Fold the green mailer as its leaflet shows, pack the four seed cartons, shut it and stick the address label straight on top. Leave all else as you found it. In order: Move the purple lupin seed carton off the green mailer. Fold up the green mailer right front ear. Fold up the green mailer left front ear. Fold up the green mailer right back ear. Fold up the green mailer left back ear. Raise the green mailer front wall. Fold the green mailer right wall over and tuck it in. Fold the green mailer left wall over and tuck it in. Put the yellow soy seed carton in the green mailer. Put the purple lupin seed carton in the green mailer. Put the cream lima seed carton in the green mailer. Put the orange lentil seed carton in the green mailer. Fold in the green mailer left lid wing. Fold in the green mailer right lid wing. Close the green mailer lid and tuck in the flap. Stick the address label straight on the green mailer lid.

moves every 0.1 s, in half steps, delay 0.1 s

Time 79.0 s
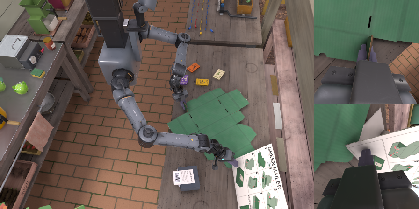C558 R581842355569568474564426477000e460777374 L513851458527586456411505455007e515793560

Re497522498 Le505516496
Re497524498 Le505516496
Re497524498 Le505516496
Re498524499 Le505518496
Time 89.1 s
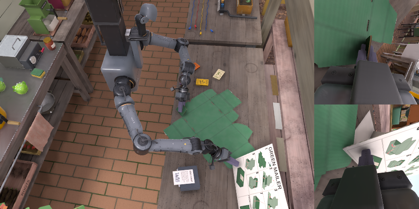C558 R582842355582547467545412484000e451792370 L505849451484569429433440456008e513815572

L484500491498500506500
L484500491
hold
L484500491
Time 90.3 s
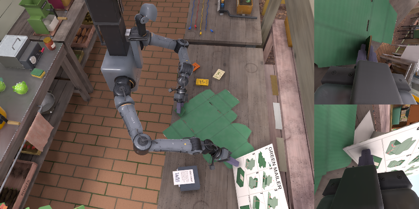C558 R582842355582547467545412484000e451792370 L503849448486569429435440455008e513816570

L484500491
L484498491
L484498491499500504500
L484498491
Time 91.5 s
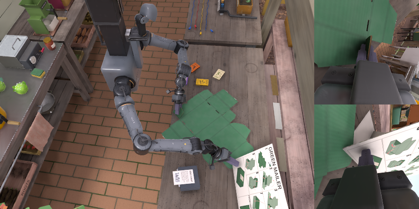C558 R582842355582547467545412484000e451792370 L500849446489569428436440453008e513817568

L486500493497500505500
L486500493
hold
hold
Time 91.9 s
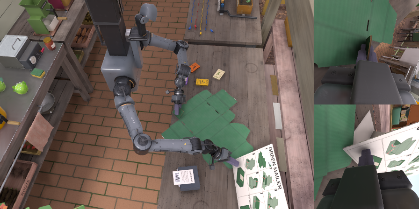C558 R582842355582547467545412484000e451792370 L500849446489568428436439452008e512817568

hold
L490498498499502504500
hold
hold
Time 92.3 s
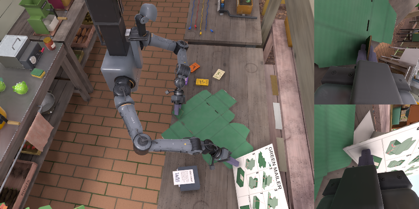C558 R582842355582547467545412484000e451792370 L499849445489568428437439452007e512817568

hold
hold
hold
hold
hold
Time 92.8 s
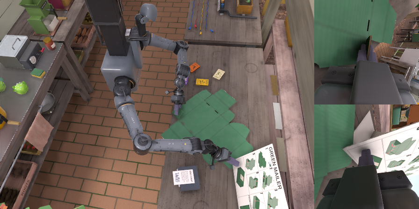C558 R582842355582547467545412484000e451792370 L499849445489568428437439452007e512817568

hold
hold
hold
hold
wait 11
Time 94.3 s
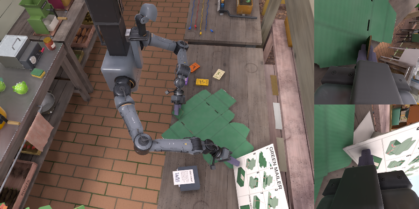C558 R583842356582547468544412484000e452792370 L499849445489568427437439452007e512817568

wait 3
L490500500
L487500498501502503500
L483500493
L480500491498500503500
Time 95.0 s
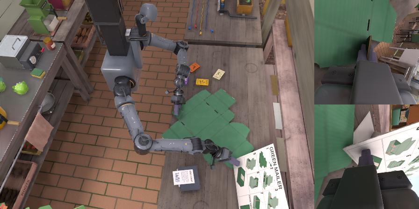C558 R583842356582547468544412484000e452792371 L499849445490568428438439452007e512817567

L479500488498498503500
L478500487
L478500487499498504500
L478500487
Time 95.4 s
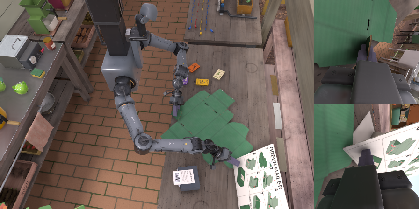C558 R583842356582547467544412484000e452792370 L497849443491568428438439450007e512818565

L479498488497500505500
L482498490497500505500
L486500493498500503500e499500494
L486500493498500503500
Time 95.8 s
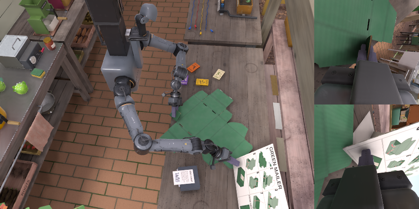C558 R583842356582547467544412484000e452792370 L495849441492568427439439449007e512818563

L486498493
L487498494
L487498494498500503500
L487500494
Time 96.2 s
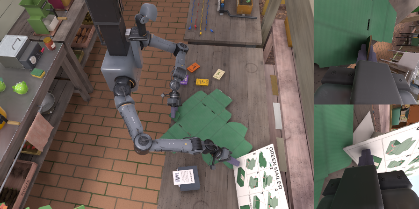C558 R583842356582547467544412484000e452792370 L494849440493568427440439449007e512818562

L487500494
L487498494499500504500
L487498494
L487500494
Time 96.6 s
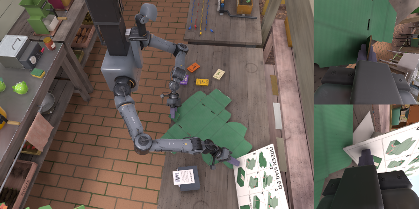C558 R583842356582547467544412484000e452792370 L493849439494568427441439448007e512818561

L487500494498500503500
L487498494
L487498494
R517512507 L487498494
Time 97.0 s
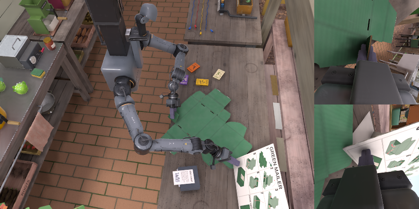C558 R583842356582547467544412484000e452792370 L492849438495568427441439447007e511818560

L487500494498500503500
L487500494
L487500494
L487498494
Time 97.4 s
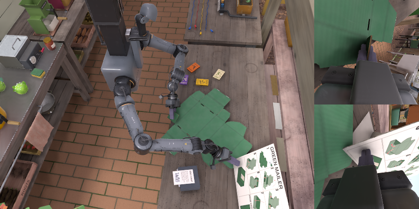C558 R583841356582547468544412484000e452792370 L491849438496568427442439447007e511818559

L487498494498500503500
L489500495
L491500496
L490498498499500502500
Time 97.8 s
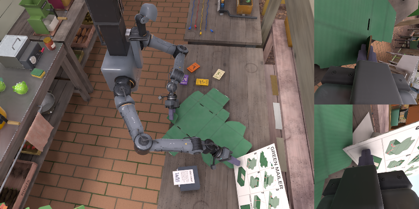C558 R584841356583547468544411484000e452792371 L490849436496568427442438446007e511819558

L490498498
L490500498
L490500498
L490500498501500503500
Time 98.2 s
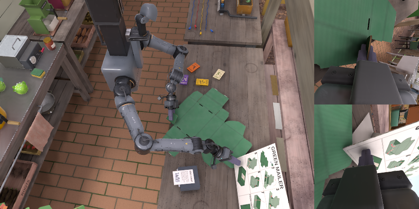C558 R585841356583546468544411484000e453792371 L489849435497568427443439446007e510819557

L490498498
L490500498
L491500499499500502500
L491500499
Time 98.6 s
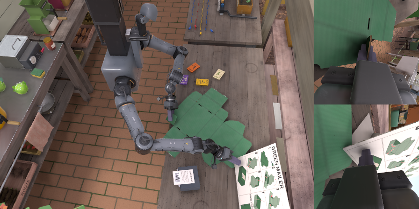C558 R585841357583546469543411484000e453792371 L489849434497568427443439445007e510819555

L491500499
L491500499499500502500
L491498499
L491498499
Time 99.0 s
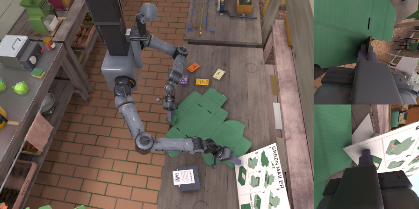C558 R585841357583546469543411484000e453792371 L488849433498568426444438445007e510819554

L491500499499500502500
L491500499
L491500499
L491500499
